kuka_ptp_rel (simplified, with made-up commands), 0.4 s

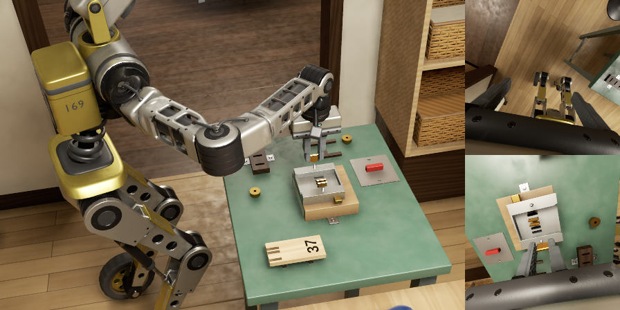R joints 115 77 -112 102 -84 91 -49, 402 -408 939, 0 0 -100, -96 30 1, 21. L joints 144 43 -112 105 -50 98 -123, 360 183 1136, 0 0 -100, 0 -100 0, 110. Torso joints 360. Camera -181 -1343 1873, 29 71 -64, 90 -43 -7

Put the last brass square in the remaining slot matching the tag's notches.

R: PTP_REL {A1 -4.14, A2 0.01, A3 -1.24, A4 -1.80, A5 -1.73, A6 -4.91, A7 -1.83}
R: GRIP(0.2)
